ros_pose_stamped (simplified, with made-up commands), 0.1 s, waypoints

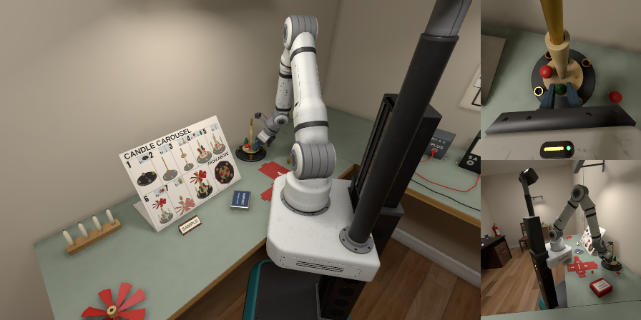R 280 -411 53, 49 -16 -86, -31 -95 0, 22. Base. Camera 156 649 725, 15 -80 -58, -98 -18 -1
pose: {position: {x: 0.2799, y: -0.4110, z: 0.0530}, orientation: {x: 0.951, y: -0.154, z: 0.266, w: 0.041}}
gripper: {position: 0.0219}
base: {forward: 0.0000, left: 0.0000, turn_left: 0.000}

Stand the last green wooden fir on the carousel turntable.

pose: {position: {x: 0.2831, y: -0.4091, z: 0.0528}, orientation: {x: 0.940, y: -0.212, z: 0.263, w: 0.057}}
gripper: {position: 0.0000}
base: {forward: 0.0013, left: 0.0000, turn_left: 0.000}
